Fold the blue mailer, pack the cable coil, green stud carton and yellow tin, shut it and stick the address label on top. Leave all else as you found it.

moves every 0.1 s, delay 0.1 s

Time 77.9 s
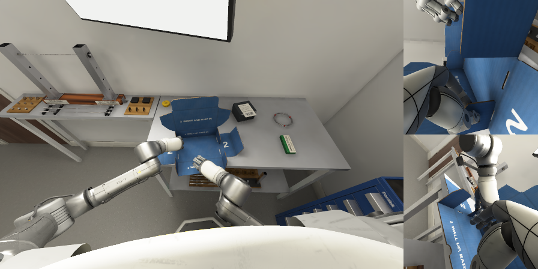C553 R504665319495590544421469553104t509490633i525613635m507613635r489613631e591641228 L465667362493567574400500490000t517457634i518445635m507452568r489453560e385624262 E494553

Lt505463480
R501501502 Lt505463480
Lt505463480
R500501502 Lt505463480
Lt505463480
Lt505463480
Lt505463480
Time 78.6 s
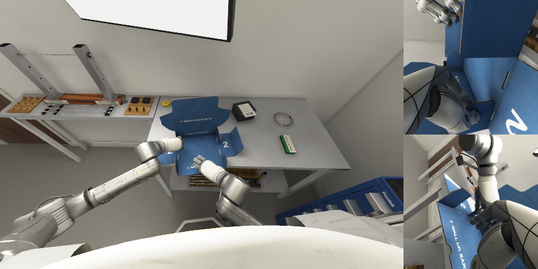C553 R504665319495590544421469553104t509490633i525613635m507613635r489613631e590641228 L465667362493567574401500490000t517457634i518445635m507452568r489453560e385624262 E494553

Rt501510503i501506498m500503500 Lt505463480
Rt506542505i502520490m500515498r499507498 Lt505463480
Rt513578494i503533479m499529492r497519493 Lt505463480
Rt517592473i503531477m498539483r494534481 Lt505463480
Rt514569466m498534479r494531480 Lt505463480
Ri501510490m499518487r496516489 Lt505463480
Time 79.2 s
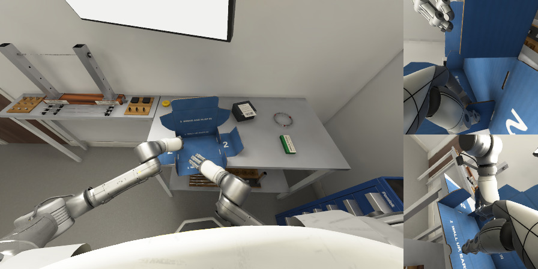C553 R504665319495590544421469553061t521566630i528642618m506644627r485635623e590641228 L465667362493567574401500490000t517457634i518445635m507452568r489453560e385624262 E494553

Rm500508492r498507494 Lt505463480
Rt501503497i501500500m500496504r500501498 Lt508464480
Rt500498500i502490508m500457523r501477514 Li509537477
Rt498491500i502478516m500400509r505418515
Rt498488498i502480514m501392457r507393473 Lt508464480
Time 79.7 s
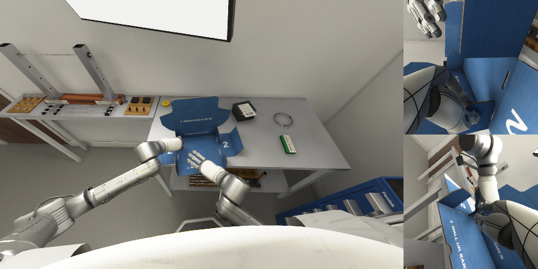C553 R504665319495590544421469553030t530601604i529646615m505649624r482646614e590641228 L465667362493567574400500490000t517457634i518445635m507452568r489453560e385624262 E494553

Rt498488499i501483508m502434437r506424437 Lt508465480
Rt499492499i500488504m501483456r503473448 Li509536477
Rt500497498i500497500 Li508536477
Rt500499498i501502498r500501493 Li508535477
R500501499i501504497
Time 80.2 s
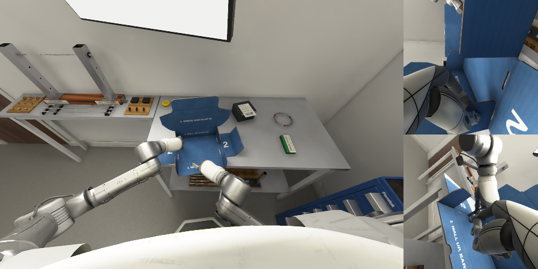C553 R504665319495590544421469553000t527586603i530614634m506542576r490539568e590641228 L465667362493567574400500490000t517458633i518445635m507452568r489453560e385624262 E494553

R500512487501499500500t500500499i501504497 Li508535477
R500524474502498501500t500499500m500500497 Li508536478
R500531470t500500499 Lt508464481
R499533475501499501500
R499532488 Li508537477
